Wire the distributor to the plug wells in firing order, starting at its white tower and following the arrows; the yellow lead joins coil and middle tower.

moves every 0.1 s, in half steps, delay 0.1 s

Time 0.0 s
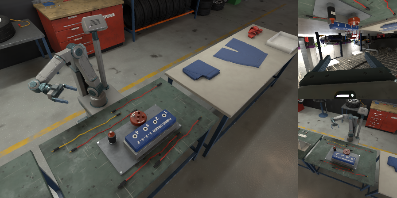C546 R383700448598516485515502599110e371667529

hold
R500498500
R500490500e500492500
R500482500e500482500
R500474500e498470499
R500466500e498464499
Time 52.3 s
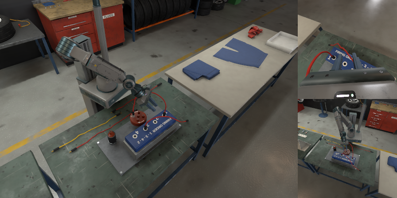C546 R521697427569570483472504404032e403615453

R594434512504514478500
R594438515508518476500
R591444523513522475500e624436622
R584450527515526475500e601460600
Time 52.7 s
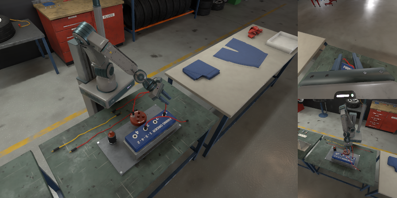C546 R540685431578559477462515409032e426602471

R571464528519528480500e577480570
R561484531525528486500
R552500539529526490500
R544514546529524493500
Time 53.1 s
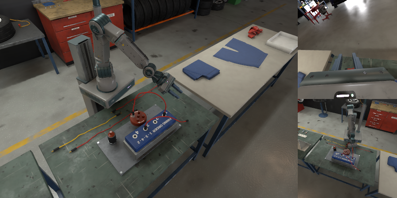C546 R554680438579554471448535422032e440599483

R537528547530524497500
R533538551533522500500
R527550557532522503500
R518558556534522505500
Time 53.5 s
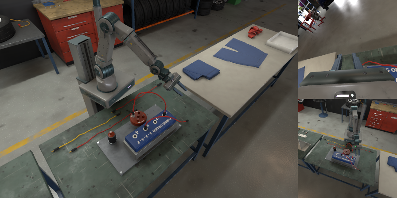C546 R561688448574560472437551442032e450600490

R514566560532522506500
R508574557532522509500
R501582555532520509500
R495586551532522509500
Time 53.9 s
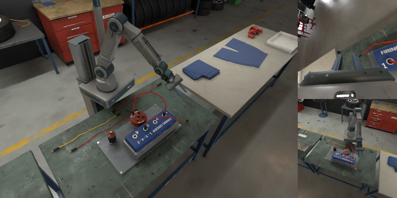C546 R563703460567570476426558465032e461603495

R488590543532522509500
R484592539529522509500
R483598526528526504500
R485604519527528503500
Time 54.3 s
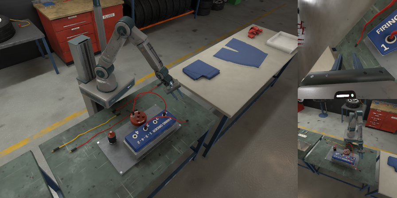C546 R560722468559578481419559492032e470608492

R490608507524526500500
R496608498521526497500
R506596489516520497500
R520578487509512498500
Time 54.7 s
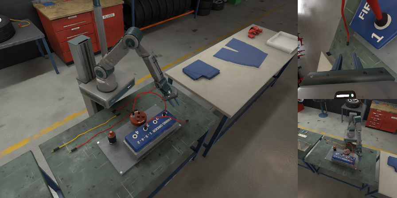C546 R559744468556581483421559516032e482620479

R520548490
R509520495
R500502497500500500500
hold
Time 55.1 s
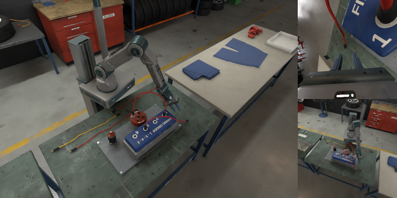C546 R561750466556581483421559518032e486625476

hold
R514510495503500500500
R536526489507502502500
R552542483510502502500
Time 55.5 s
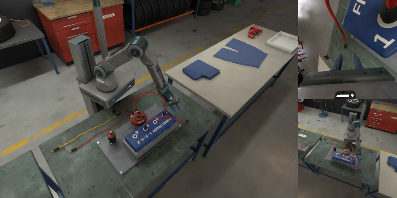C546 R565753465556581484421558520032e489628475

R556550482510504502500
R553554481511504501500
R552558486513504502500
R546562488
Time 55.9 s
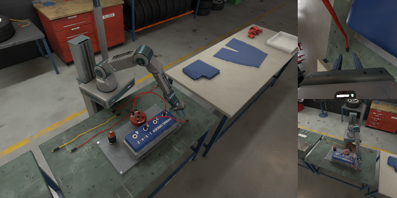C546 R576764462554583490421555527032e497641470

R539560492504502502500
R529550496
R521538497
R511522498
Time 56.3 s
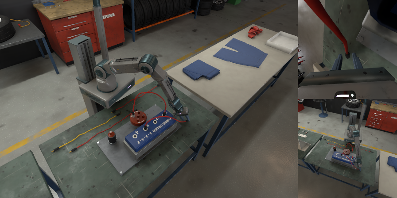C546 R583775461553584491421554529032e503652469

R504510499
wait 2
R501502499
R504506499500500500469
hold
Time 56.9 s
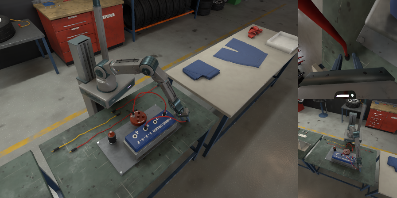C546 R584776461553584491421554529031e503654469

hold
hold
R500500500
R495478507499500499500
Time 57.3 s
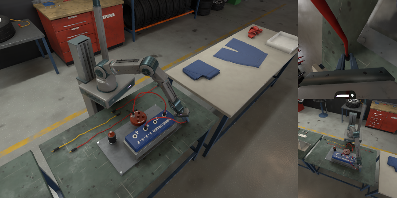C546 R584776460554584491421554529014e503654469

R491452519496500498500
R477432540487504501500
R460432557477506502500
R443440565471510504500
